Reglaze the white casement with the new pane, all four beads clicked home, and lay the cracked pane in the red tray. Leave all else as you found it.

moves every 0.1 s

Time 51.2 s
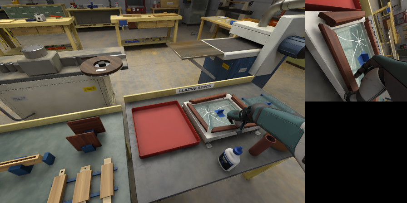C543 R612636352547588495476518595025t515519624i515575625m506543574e565547254 E559543

R500486502
R497478510502500500500t500505500i500495500
R494476520504500500500t500504499i500496499
R490485535506500500500t501514497i501487497m500500498
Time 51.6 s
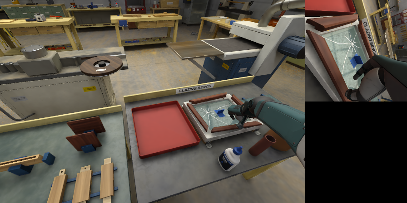C543 R610628357547588498476515596016t515525624i515569625m506543574e564547254 E559543

R487497547508499501500t500505499i500495499m500501500
R487503549509499501500t501510498i501490498m500500498
R488503544509500501500t499493502i499506502m500500502
R491501531507500500500i499507502
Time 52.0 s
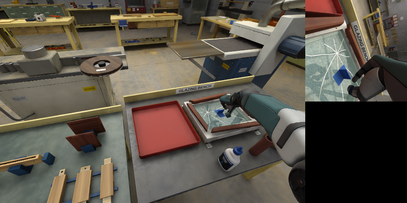C543 R606628376546588508475504597004t516533623i516561624m506544573e565554264 E559543

R493502520504499500500
R496500509t500497500
R498500503501500500500
hold
